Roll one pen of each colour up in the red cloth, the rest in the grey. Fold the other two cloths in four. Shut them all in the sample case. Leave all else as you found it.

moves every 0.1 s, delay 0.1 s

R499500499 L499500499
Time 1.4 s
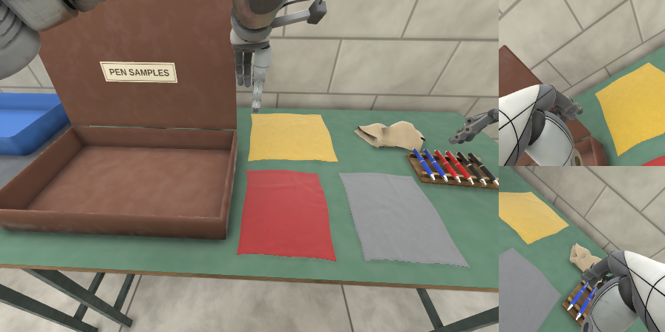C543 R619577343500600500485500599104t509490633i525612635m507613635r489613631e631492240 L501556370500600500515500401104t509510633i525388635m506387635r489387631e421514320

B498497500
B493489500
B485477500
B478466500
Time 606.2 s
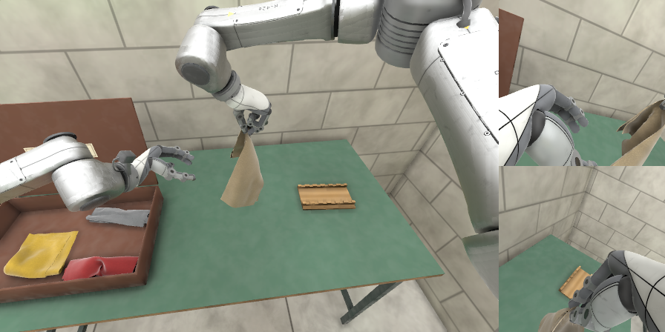C543 R498585378493598519597503523000t517540635i526553635m507552634r489547560e556515341 L458604358578556527533500406049t513482634i525417635m507417635r489456571e357574270

R501500500499505498500t502520493
R501501500500502499500t502520493e494498499
Rt502520493e496498499
R501500499500500500500t502520493
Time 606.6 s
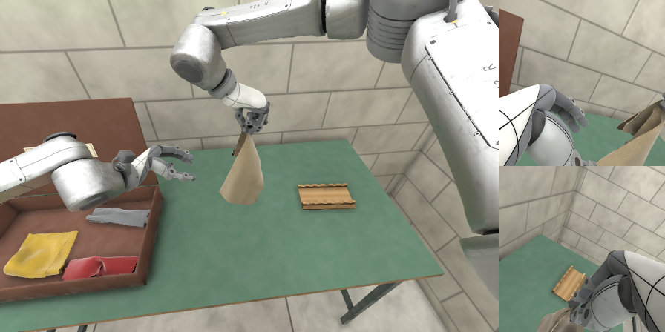C543 R498585378497598517599500516000t517540635i526553635m507552634r489547560e551513340 L458603358578556527533500406049t513482634i525417635m507417635r489456571e357574270

Rt502520493
R501500499t502520493
Rt502520493
Rt502520493
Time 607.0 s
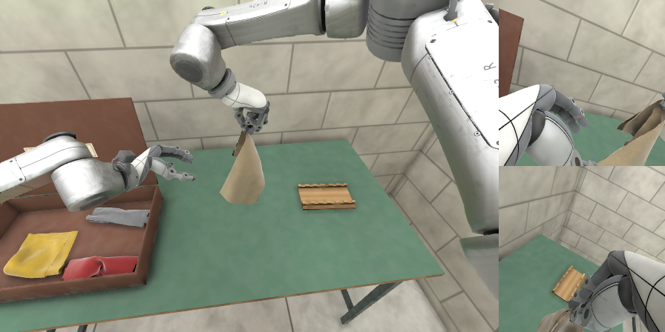C543 R498585378497598517599500516000t517540635i526553635m507552634r489547560e551513340 L458603358578556527533500406049t513482634i525417635m507417635r489456571e357574270

R502500500t502520493
Rt502520493 L502501499
Rt502520493
Rt502520493 L501500499
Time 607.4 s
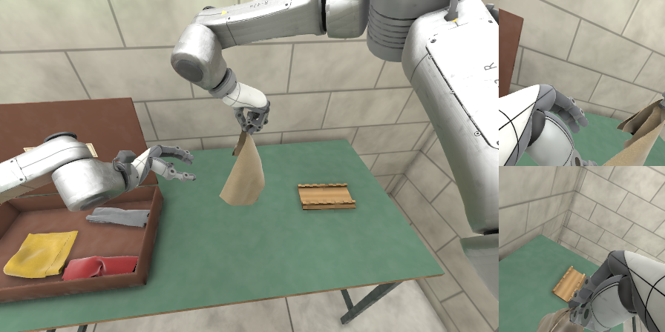C543 R498585379497598517599500516000t517540635i526553635m507552634r489547560e551513340 L458604358578556527533500406049t513482634i525417635m507417635r489456571e357574270

Rt502520493
Rt502520493
Rt502520493
Rt502520493
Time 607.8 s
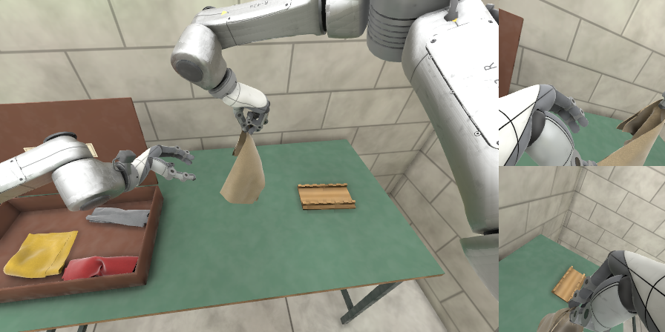C543 R498585379497598517599500516000t517540635i526553635m507552634r489547560e551513340 L458603358578556527533500406049t513482634i525417635m507417635r489456571e357574270

Rt502520493
Rt502520493
Rt502520493
Rt502520493
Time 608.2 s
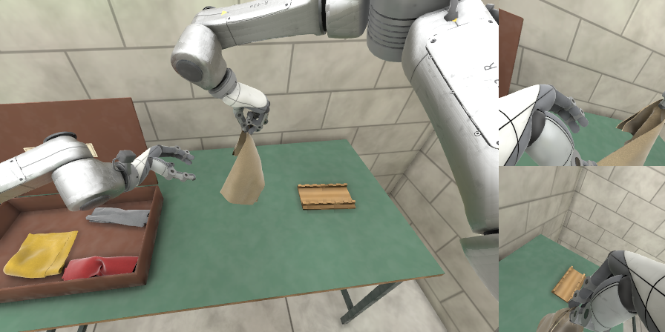C543 R498585379497598517599500516000t517540635i526553635m507552634r489547560e551513340 L458603358578556527533500406049t513482634i525417635m507417635r489456571e357574270

Rt502520493
Rt502520493
Rt502520493
Rt502520493
Rt502520493
Rt502520493 L503500501t501496500i500503500m500503500
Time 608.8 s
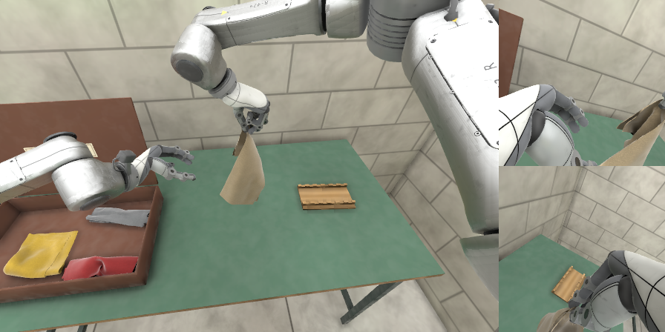C543 R498585379497598517599500516000t517540635i526553635m507552634r489547560e551513340 L458603358578556527533500406049t513482634i525417635m507417635r489456571e357574270

Rt502520493 L506500505501500499500i500501500m500501500
Rt502520493 L510500510501501498500t501490499i500504500m500504499r500500498
Rt502520493 L513500513501501497500t500499500i500502500m500502500r500500501
Rt502520493 L515500515501501496500t500496499i500503500m500503500r501500500
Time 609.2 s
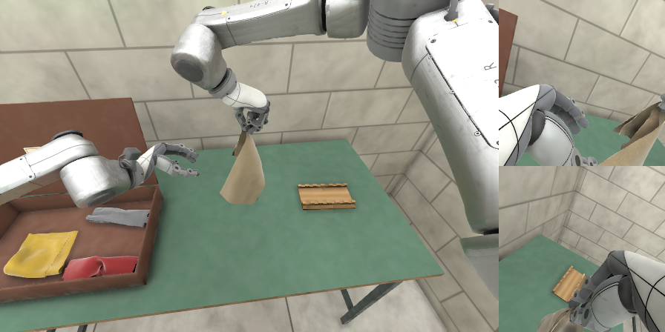C543 R498585379497598517599500516000t517540635i526553635m507552634r489547560e551513340 L461603362580554527532500405040t514475634i525420635m507420635r489456570e358576273

Rt502520493 L516500516501502496500t499503500i500501500m500500501r500500501
Rt502520493 L516500516501502497500
Rt502520493 L516500516501501497500i500499500m500499500
Rt502520493 L516500516501501496500
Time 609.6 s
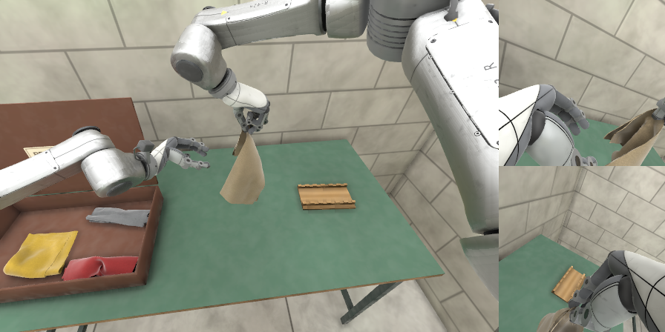C543 R498585379497598517599500516000t517540635i526553635m507552634r489547560e551513339 L467603369583550525529500404040t514477634i525421635m507420636r489456571e363579279

Rt502520493 L515500516501501496500
Rt502520493 L515500516502501497500
Rt502520493 L516501515502501497500
Rt502520493 L518502514501501497500
